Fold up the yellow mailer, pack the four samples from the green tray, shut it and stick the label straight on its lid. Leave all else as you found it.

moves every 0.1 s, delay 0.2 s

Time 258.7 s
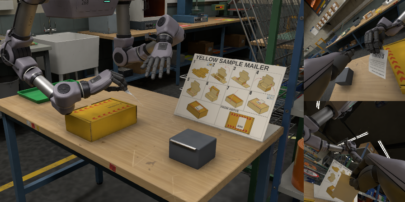C519 R469587541579549536549413511000t515541624i521551625m505552625r489550621l472548609e366558566 L503580548497600492530508595029t555396574i530357597m505347602r480356598l456378586e471574625

B493523412
B493523414
B493523415
B494522419
B494521420
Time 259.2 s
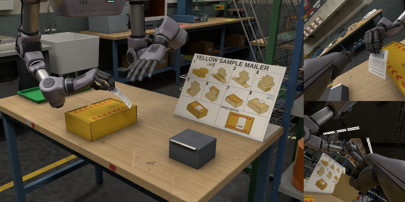C519 R459587542587549509550413495000t515541624i521551625m505552625r489550621l472548610e369558599 L493580538495600493559508581029t555396574i530357597m505347602r480356598l456378586e488574621

B494520421
B494519425
B494519427
B494518434
B495517438
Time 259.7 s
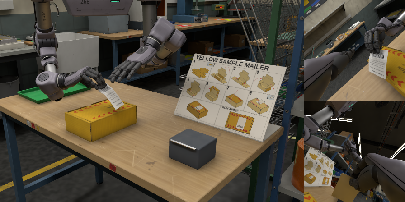C519 R451587546586549484546413481000t515541624i521551625m505552625r489550621l472548610e380558626 L482580532493600495579508560029t555396574i530357597m505347602r480356598l456378586e501574614

B495515442
B496514446
B496513451
B496511458
B496509463
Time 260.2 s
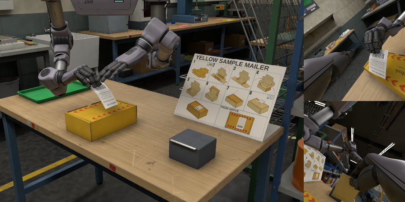C519 R446587550581549467542413472000t515541624i521551625m505552625r489550621l472548609e391558641 L474580530492600496589508544029t555396574i530357597m505347602r480356598l456378586e508574607

Rm500494496 B497508470
B498506477
B499505483
B499503489
hold
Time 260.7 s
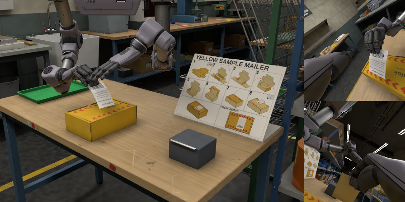C519 R443587552576549458538413468000t516540624i521551625m505551624r489550621l472548610e400558650 L469580530492600497594508533029t555396574i530357597m505347602r480356598l456378586e512574602

hold
hold
hold
hold
R499510500501500501500 L504513509499500502500
R498521500502500502500 L508527517499500503500
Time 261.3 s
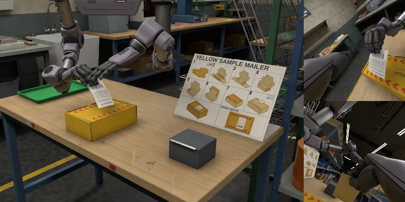C519 R443587553576549457538413467000t516540624i521551625m505551624r489550621l472548609e402558651 L468580530492600497594509532029t555396574i530357597m505347602r480356598l456378586e512574601

R497525503502500502500 L510534523499500504500
R495525504502501502500 L509533522498500504500
R494524505502501503500 L509532520498500504500
R494524505502500503500 L510533521499500504500
R495520505501500502500 L510533521499500504500
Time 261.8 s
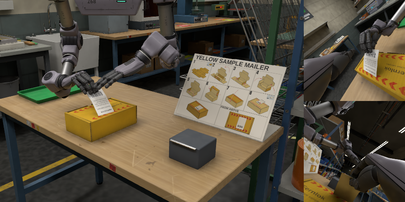C519 R442597553574552458539415465000t516540624i521551625m505551624r489550621l472548610e400559649 L472592538487599495594514532029t555396574i530357597m505347602r480356598l456378586e522572617

R495516504501500502500 L509532520498500504500
R495513504 L509533521498500504500
R496509503501500501500 L508530520498500503500
R498504502 L505519512
Rt501512495m500495497
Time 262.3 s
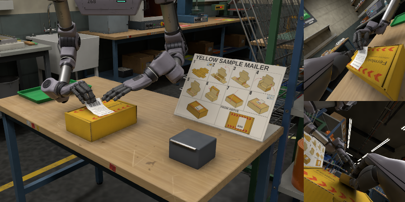C519 R438607556573556460543418463000t516540624i521551625m505551624r489550621l472548609e398560648 L477611550478597493592523531029t555396574i530357597m505347602r480356598l456378586e530564635

L500500499500500500500
hold
L500501500
R499500500500499500500 L498506501
R498500500500497500500 L496511502
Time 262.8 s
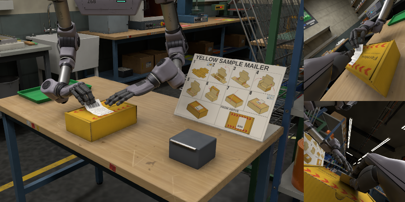C519 R438608557572556460543418462000t515540623i521551625m505551624r489550621l472548609e397560648 L478615552477597492592524531029t555396574i530357597m505347602r480356598l456378586e530563636

R497500501500496501500 L496513504
R497500501500496501500 L496513504
R499500501500497500500 L498508503
hold
hold
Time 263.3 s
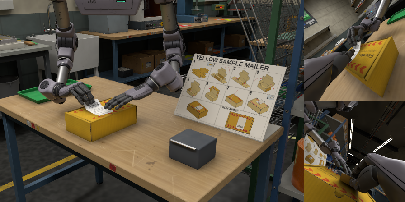C519 R437608557574557463545418464000t515540623i521551625m505551624r489550621l472548609e395561647 L477620553477597492592524531029t555396574i530357597m505347602r480356598l456378586e527564637

hold
hold
L499507500
L498514500
L497516500
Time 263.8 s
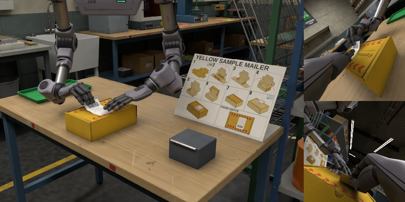C519 R437608557574557464545418465000t515540623i521551625m505551624r489550621l472548609e395561646 L476620553477597492592524531029t555396574i530357597m505347602r480356598l456378586e526564637

L497515500
L499511501
Rt501509497i499493497m500497498 Li500501501r500501502
Rt500503499i500498499m500499499 L499505501i500502502
Rt500499500i500501500m500501500 Li500503503m500504505r500503504
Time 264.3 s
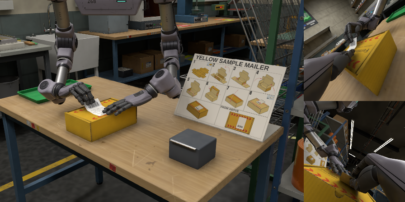C519 R437608557574557464545418465000t515540623i521551625m505551623r489550621l472548609e395561646 L475626553475596491591527531032t555396574i531355594m505343597r480353594l456378586e524565636

Rr500501500l500501500 Li500504504r500503503
Rt500499500i500501500m500501500r500502500l500502500 Lm500505506r500503503
Rt500499500i500501500m500502500 Li500503504m500505507r501504505
Rt500497500i500503500m500503500r500504500l499504500 Lm500506507
Rt500492500i501507500m500507501r499508500l499507500 Lm500507508r501505506
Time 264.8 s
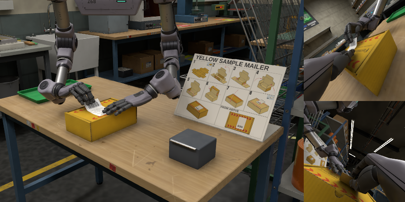C519 R437608557574557464545418465000t515539623i521553625m505552623r489551621l472549609e395561646 L475626553474596491591527531032t555396574i531355594m505343597r480353594l456378586e523565636

R499500500t500491500i501508500m500507501r499509501l498509500 Li499504505m500508509r501505506
Rt500491500m500506501l499506500 Li499504505m500508509
Rt499494501m500503501r500504501l499506500 Li499504505m500508509r501505506
Rt499496501l499505500 Lm500509510
R497500502t499494501i500504500m500504501r500504500l499507500 Li499504505
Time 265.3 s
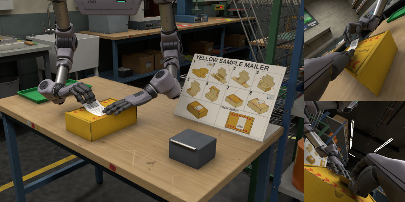C519 R437608557574557464545418465015t516530624i522560625m505560624r488560621l470558609e395561646 L475626553474596490591528531031t555396574i530356596m505344599r480354596l456378586e523565636

R487498511 Lm500509510
R474495521m500503500 Li500503504m500509510
R465493528t500498500 Li499505505m500510511
R466492526t500501500i500503500m500503500r500503500l499503500 L500506502503500496500i499506505
R468490523t500499500i501506500m500506500r499506500l499506500 L499503504i499506506
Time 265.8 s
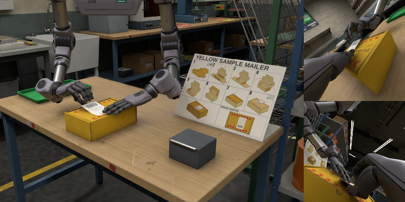C519 R432607561574557464545418465026t515523625i522565625m505564626r488565622l468566609e390559650 L475626553474596490591528530030t555396574i530356597m505345600r480355597l456378586e523565636

R469486520t500495500i501509500m500509500r499509500l498509500 L496500506i499504503
R475477516t500491500i501510500m500511500r499511500l498510500 L492500510502501496500i500503503
R482467513t500489500i501511500m500511500r499511500l498510500 L487502513502502496500r500503503
R489462509t500489500i501511500m500511500r499511500l498508500 L485505514502504496500i500499500m500508507r500503502
R493463506t500489500i501511500m500511500r499511500l498510500 L487508512501504497500
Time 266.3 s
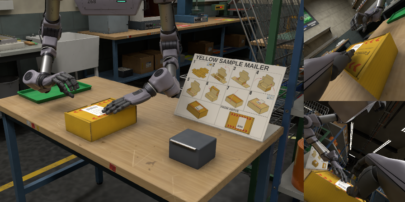C519 R415599573574557464545418465040t515519625i523574625m505573625r487574622l466575610e372547658 L473624554474596491591527531027t555396574i530360600m505348604r480357600l456378586e522564638

R497476503t500488500i501511500m500512500r499511500l498510499 L492510508501503497500i500499499m500507506r500502501
R499492502t500488500i501511500m500512500r499511500l498510498 L495509507m500506506r500501501
Rt500488500i501511500m500511500r499511500l498509497 L495504507502504496500m500507507r500501501
Rt501489499i501509501m500511500r499510500l498508497 L490500510502505496500m500508508
Rt501490498i501508500m500511500r499509500l498509496 L487500511502506496500
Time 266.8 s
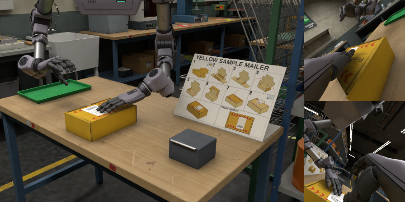C519 R412585576574557464546418465075t515501625i525591625m505591626r485591622l463590609e361534663 L468625558474596491592528528029t555396574i530358598m505347602r480357598l456378586e516563640

Ri501506499r499507500l499506497 L488502510502506497500i500499499
Rt500497499i500505499m500505500r499506500 L489505508501506497500m500507507
L490507507501505498500
Rl500501499 L493509506i500499499m500507507r500500501
L497509505501502497500m500507507
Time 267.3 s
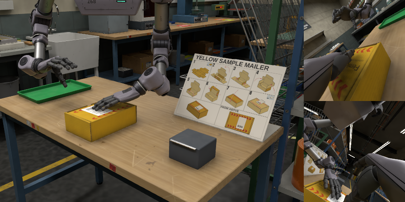C519 R412585576574556464545418465096t515488623i526603625m505606626r484605622l461601604e361534663 L463625562474596494594526520028t555396574i530358598m505348603r480357599l456378586e511563641

L499508504m500507508
hold
hold
Li500501501
hold
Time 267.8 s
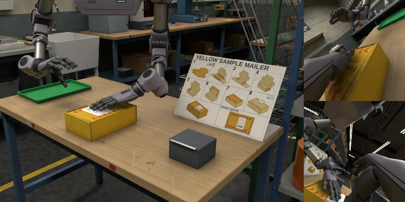C519 R412585576574556464545418465096t515488623i526606624m505606626r484607622l461599605e361534663 L461626563473596494594528519030t555396574i530356596m505346601r480355597l456378586e509563641

hold
R499500501
R498500501 Lm500509510
Li500501502
hold
Lm500508509
Li500501501m500508508
hold
